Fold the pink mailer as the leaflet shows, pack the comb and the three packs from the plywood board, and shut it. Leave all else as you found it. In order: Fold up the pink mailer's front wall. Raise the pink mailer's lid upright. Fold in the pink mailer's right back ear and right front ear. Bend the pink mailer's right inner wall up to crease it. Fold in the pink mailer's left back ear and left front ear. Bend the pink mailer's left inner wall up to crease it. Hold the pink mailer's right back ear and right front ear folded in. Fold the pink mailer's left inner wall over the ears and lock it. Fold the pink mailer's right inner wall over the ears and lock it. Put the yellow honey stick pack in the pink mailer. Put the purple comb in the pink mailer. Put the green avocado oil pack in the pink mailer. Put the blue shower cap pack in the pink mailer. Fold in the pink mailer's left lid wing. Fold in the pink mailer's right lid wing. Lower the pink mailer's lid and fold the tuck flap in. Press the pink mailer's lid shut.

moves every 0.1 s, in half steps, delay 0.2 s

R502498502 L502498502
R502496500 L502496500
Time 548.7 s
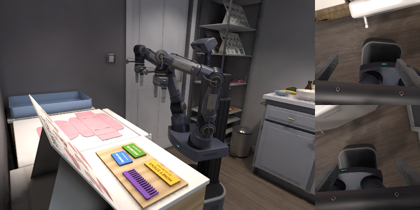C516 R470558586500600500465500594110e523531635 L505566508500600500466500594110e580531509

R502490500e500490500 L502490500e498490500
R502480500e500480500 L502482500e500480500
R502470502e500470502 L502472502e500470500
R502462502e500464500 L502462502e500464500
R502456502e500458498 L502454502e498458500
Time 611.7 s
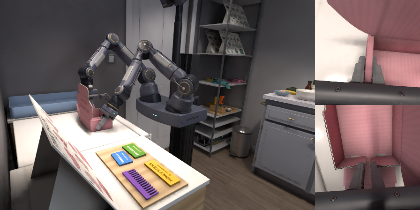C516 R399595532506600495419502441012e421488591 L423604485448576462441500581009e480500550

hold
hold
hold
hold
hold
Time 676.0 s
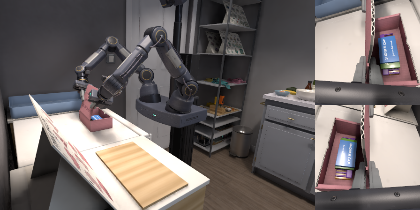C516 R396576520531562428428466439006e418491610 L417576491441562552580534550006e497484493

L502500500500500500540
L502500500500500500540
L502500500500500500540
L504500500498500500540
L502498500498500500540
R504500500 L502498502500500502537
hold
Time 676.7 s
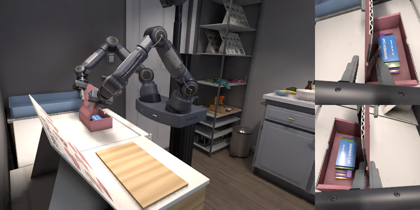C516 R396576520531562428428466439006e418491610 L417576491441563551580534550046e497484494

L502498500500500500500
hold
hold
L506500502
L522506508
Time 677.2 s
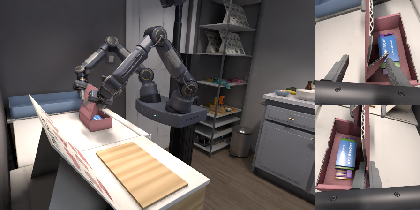C516 R396576520531562428428466439006e418491610 L417576492441563551580534550070e497484494

L542512509
L554510487
L553500457500498498500
L537478437500488486500
L519458434500476470500e508478530
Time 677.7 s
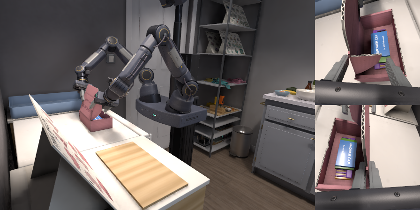C516 R396576520531562428428466439006e418491610 L427578489441563551580534550070e502482491

L505442440497474462500e497478550
L495438448491478458500
L477436462485490456500
L462434483481502456500
L450444511479506458500
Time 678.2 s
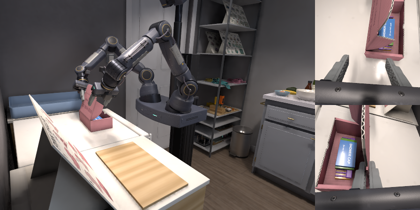C516 R396576520531562428428466439006e417491610 L427564474457582537577511563070e501478501

L447458535475506464500
L447476557476504472500e441538563
L451492571476502478500
L451498579476502482500
L451498579476500484500
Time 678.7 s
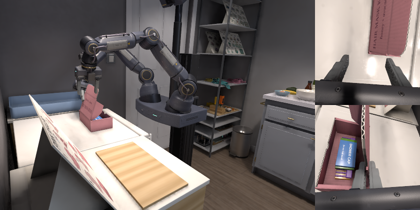C516 R396576520531562428428466439006e418491610 L415555481484596521580500560070e488485512

L453500577478500484500
L459500573480500484500
L487504554486500490500
L518512534e507494540
L534520524
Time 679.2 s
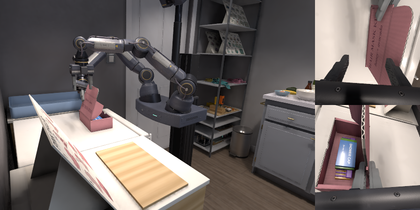C516 R396576520531562428428466439006e418491610 L402555503500600499580500559070e477497529

R502500500498500504500 L538532525
R502500502492502508500 L540544525
R504500504490502512500 L542556527
R508500506488504516500 L534560522
R508502508484504520500 L524560514e498508520
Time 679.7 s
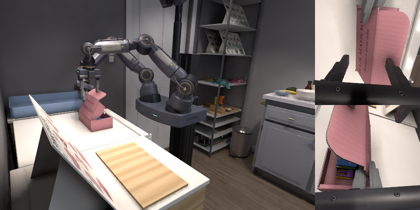C516 R398577521528561426432458440006e418492613 L411564509499600499580501560068e483491538

R510506508480504524500 L516558508e492514516
R510508508478502526500e489536564 L512556506e492514512
R514510510478502528500e483562584 L510552504496502508500e500506518
R520514512476500530500e480598604 L508548502490500516500
R520516512476498530500e480630606 L506538502484500522500
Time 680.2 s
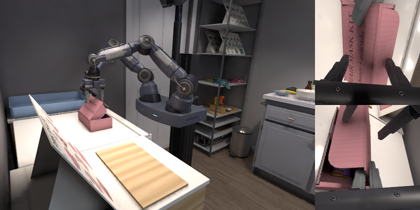C516 R400580523513552416444433451006e416499628 L414578512499600499581502559070e483493543

R516514508476498528500e487638592 L504530502482500524500
R514512506478498526500e499626572 L504522500482500524500
R514512504482498522500e507610556 L506518500482500524500
R512510504486498518500e509586536 L508514502482500524500
R510508504488498516500e510570528 L512510506486500520500
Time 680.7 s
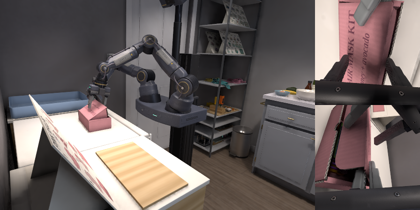C516 R402584525501536407465413466006e414532650 L416585513480597485578525557070e489491553

R508504502492498508500e508544518 L522502514500500500500
L530496518512500484500
L522494514510500484500
L510496506504500494500
hold
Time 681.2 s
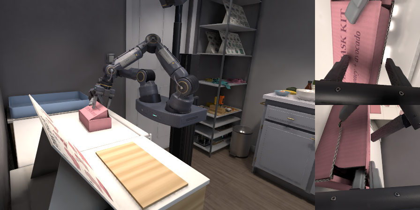C516 R403585525499531405471409471006e416541654 L420586516480597485578525557070e492489556

hold
R504500500500498502517
hold
hold
hold
hold
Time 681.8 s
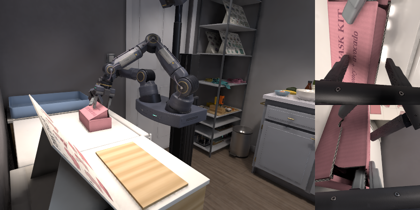C516 R403585525499530405471409471006e416542654 L421586516480597485578525557070e492489556

R504498498500500500500
R504496502
R504490524
R503482548e539494543
R503478560e551498553
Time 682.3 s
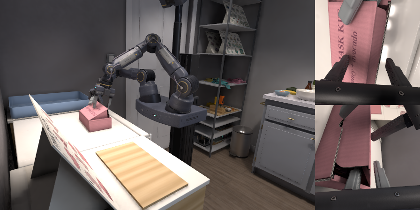C516 R404585526500531405471409471023e417541656 L421586516480597485578525557070e492489556

R503478560502500500500e553492551 L504500500502500498500
R501476560506504496500e553474543 L504506500506502494500
R499472556510508490500e551456535 L504512500510504488500
R499472546518512482500e540420515 L504514502514504482500
R496472534526514476500e528384490 L506512502516502478500
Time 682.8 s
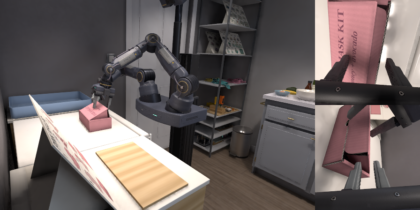C516 R403579542498534406469410469023e431535668 L421586516483598488579521557070e490489553

R496470528530518474500 L506512502516502478500
R498470526528518474500 L506514502512500484500
R498470526528518474500 L506514502508500490500
R498472526528518476500 L504512502
R498470526530518476500e543394431 L504512500
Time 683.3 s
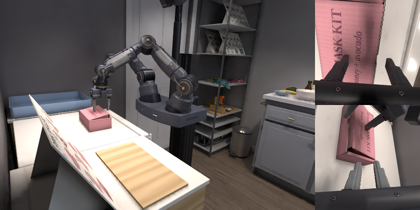C516 R402572551495556417444429456023e440502661 L422589517499600499582501557070e484493547

R498470528530518474500e543402425 L504510500
R498470528528518474500e539422429 L504508500
R498470528528518474500e535438433 L504506500
R500468528528516474500e529450438
R500470526526516476500
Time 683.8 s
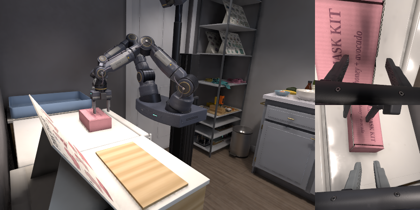C516 R401565558498575434424455452023e449481646 L422592517500600500582500557070e483494546

R502480516518510486500
hold
hold
hold
hold
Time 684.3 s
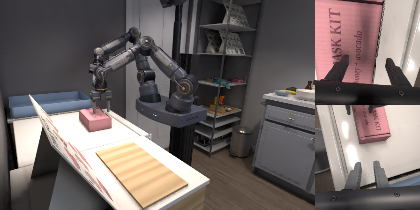C516 R401559563504585448414477455023e454473635 L422592517500600500582500557070e483494546

L504502500500500500500
R504500498
hold
R504498498
hold
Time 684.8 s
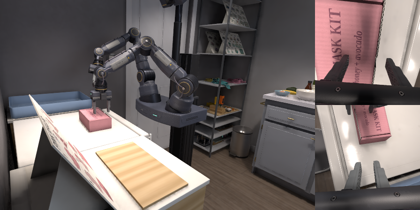C516 R401560563504585448414477455023e454473635 L422592517499600500582501557070e483494546

R504498500
R504498500500500500540 L504494500500500498540
R504498500500500500540 L504460500
R502498500500500500540 L506422496502500502500e528468498
R504498500500500500540 L522408482504498508500e546448489
R504498500500500500540 L539416463506498514500e558436475
R504498500500500500540 L555434445510498520500e569428455
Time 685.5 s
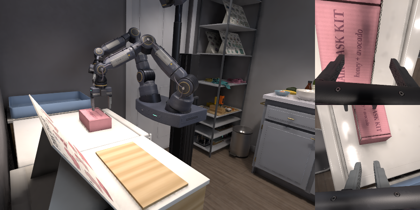C516 R401560563505585448414477455026e454473635 L422581516499600500582501557101e489487546

R502498500500500500540 L567456435514496526500e575430439
R502498500500500500540 L575466427514496528500e583436427
R504498500500500502533 L575470429514496528500e585446421
L577470425514496528500e591454413
L575470427514496528500e591466415
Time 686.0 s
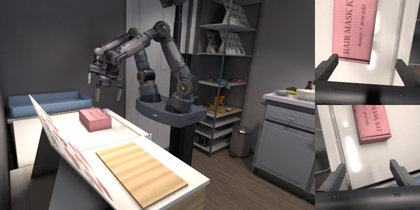C516 R401560563505585448414478455091e454473635 L436568502480597510579510560110e505472534

L575470429514496528500e593476419
L571470431514498526500e589486429
L543482457508498516500e551496459
L518494486
hold
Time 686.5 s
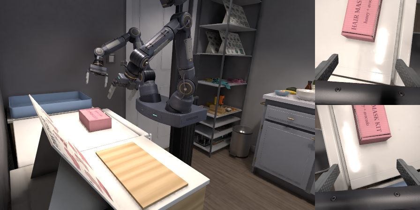C516 R401560563504585448414477455110e454473635 L457560481453586522573523565110e533464510

hold
hold
L502498500
hold
hold
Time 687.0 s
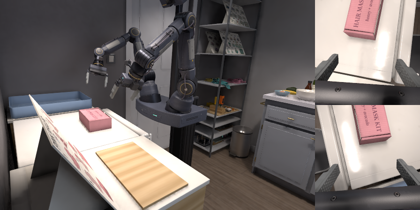C516 R401560563504585448414477455110e454473635 L458560481453585522572523565110e533463510

hold
hold
hold
hold
hold
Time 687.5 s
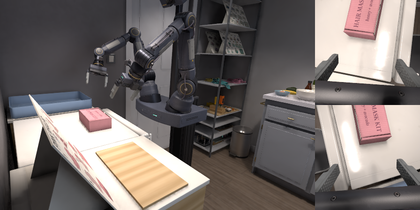C516 R401560563504585448414477455110e454473635 L458560481453585522572523565110e533463510

done
